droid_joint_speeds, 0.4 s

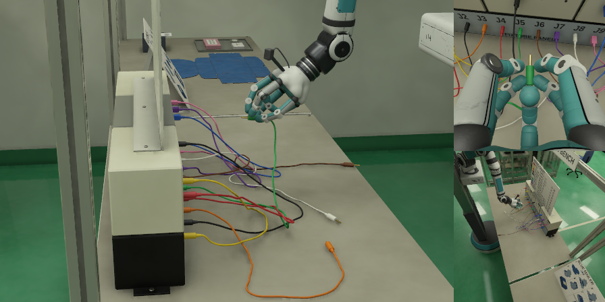R joints 56 53 120 110 46 -27, 467 -307 217, 75 10 -66, -45 -65 -61, 23, tips 0 -24 147, 23 -8 147, 9 8 144, 13 -17 93, -10 -5 143. Torso joints 970. Base. Camera 728 1259 716, -11 -93 -35, -99 12 0

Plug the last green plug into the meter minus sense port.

[-0.03, 0.01, -0.08, 0.06, -0.04, 0.10, 0.95, 0.000, 0.000, 0.000, 0.000, 0.000, 0.000, 0.000, 0.000, 0.000, 0.000, 0.000, 0.000, 0.000, 0.000, 0.000, 0.000, 0.000, 0.000, 0.000]
